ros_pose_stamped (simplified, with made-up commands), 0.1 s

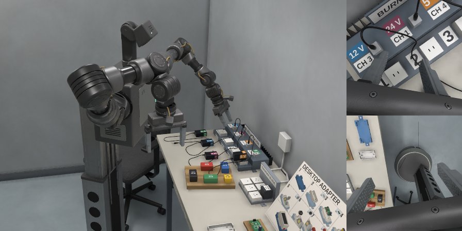R 331 -350 501, 0 0 -100, -77 -64 0, 110. L 375 641 128, 47 -2 -88, -28 -95 -12, 56. Base. Camera 716 -1465 1179, -28 86 -43, 95 31 1
right_pose: {position: {x: 0.3312, y: -0.3501, z: 0.5008}, orientation: {x: 0.906, y: -0.422, z: -0.001, w: 0.001}}
right_gripper: {position: 0.1100}
left_pose: {position: {x: 0.3751, y: 0.6412, z: 0.1285}, orientation: {x: -0.958, y: 0.153, z: -0.239, w: 0.026}}
left_gripper: {position: 0.0556}
base: {forward: 0.0000, left: 0.0000, turn_left: 0.000}

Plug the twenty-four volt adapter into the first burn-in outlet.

right_pose: {position: {x: 0.3308, y: -0.3501, z: 0.5009}, orientation: {x: 0.906, y: -0.422, z: -0.001, w: 0.000}}
left_pose: {position: {x: 0.3728, y: 0.6075, z: 0.1329}, orientation: {x: -0.961, y: 0.210, z: -0.176, w: 0.048}}
left_gripper: {position: 0.0656}
